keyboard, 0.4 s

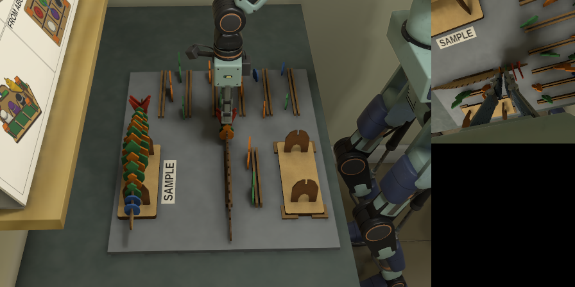R 18 983 1049, -1 100 -1, 1 1 100, 8. Base. Camera 1097, -1 72 70, 100 1 0

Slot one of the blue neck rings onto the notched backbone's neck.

> d16 r10 w58 e15
